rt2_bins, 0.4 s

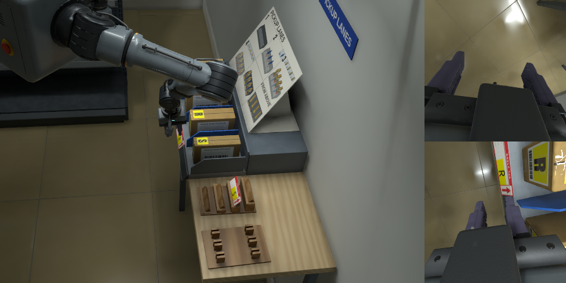R 344 -260 91, 21 9 -97, 72 -69 9, 33. L 537 316 154, 0 0 -100, 0 -100 0, 94. Base. Camera -671 -1137 1397, 58 40 -71, 62 -78 7

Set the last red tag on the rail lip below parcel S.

0 80 70 139 142 142 128 165 128 128 128 128 128 128 0 128 128 128
